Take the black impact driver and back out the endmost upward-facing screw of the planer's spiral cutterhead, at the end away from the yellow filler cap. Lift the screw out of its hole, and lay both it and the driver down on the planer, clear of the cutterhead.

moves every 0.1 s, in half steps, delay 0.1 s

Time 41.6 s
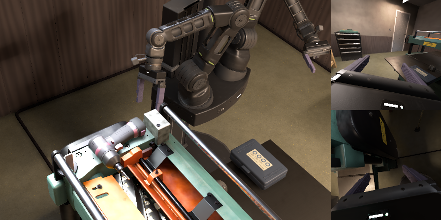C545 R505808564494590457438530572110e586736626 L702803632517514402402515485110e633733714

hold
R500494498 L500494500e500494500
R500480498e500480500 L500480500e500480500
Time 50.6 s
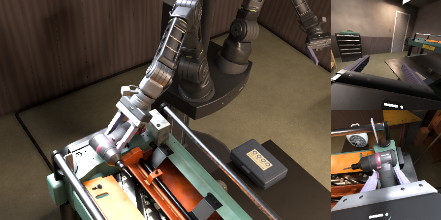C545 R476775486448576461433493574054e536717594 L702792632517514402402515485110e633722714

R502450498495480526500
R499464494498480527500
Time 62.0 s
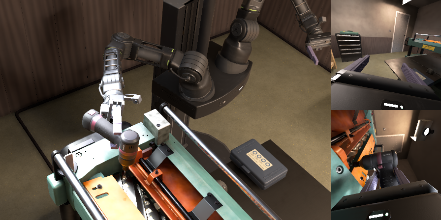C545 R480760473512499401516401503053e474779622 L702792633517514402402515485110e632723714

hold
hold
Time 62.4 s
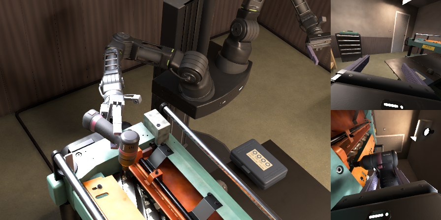C545 R480760473512499401516401503053e474779622 L702792633517514402402515485110e632723714

hold
R500514498508500506500
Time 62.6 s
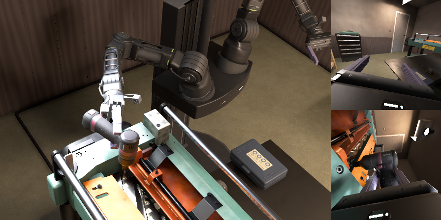C545 R480760473512499401516401503053e474779622 L702792633517514402402515485110e632723714

R502500500502500502500
R504486501500498500500
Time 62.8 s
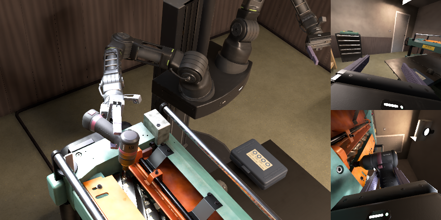C545 R480760473512499401516401503053e474779622 L702792633517514402402515485110e632723714

R507472503
R507448505498496498500
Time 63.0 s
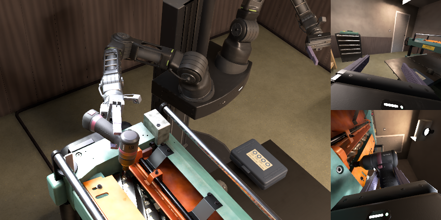C545 R480760473513499401516401503053e474780623 L701791632517514402402515485110e632723714

R505438505497496495500
R498450502497504486500
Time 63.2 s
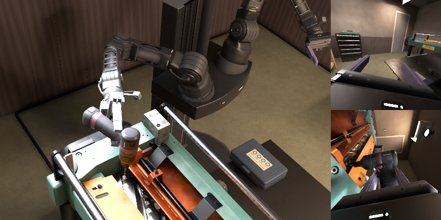C545 R481756473514500401516401503053e473779622 L701791632517514402402515485110e632723714

R494466501497514478500
R495482503499518476500
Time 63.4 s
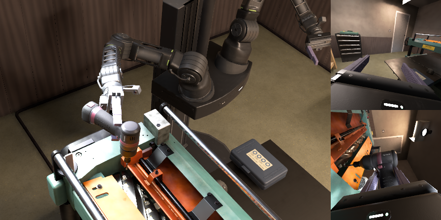C545 R481750473513498401511401503053e474776621 L701791632517514402402515485110e632723714

R495488505501520475500
R491490504501520475500
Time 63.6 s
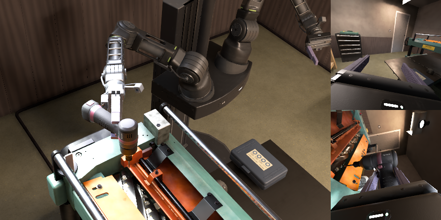C545 R480749473506497400502400503053e479761625 L701791632517514402402515485110e632723714

R490492502501520475500
R488492501498520474500
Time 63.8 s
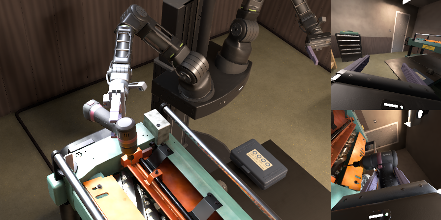C545 R479748473498497400492400503053e489745625 L702791632517514402402515485110e632723714

R488492503498522474500
R490490502501522475500
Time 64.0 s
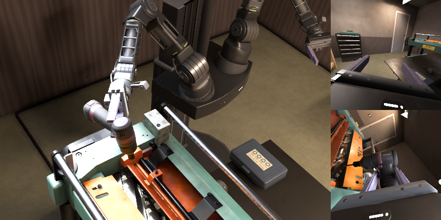C545 R477748473490498401482402504053e498735623 L702791632517514402402515485110e632723714

R491490504501520475500
R491490504498520474500
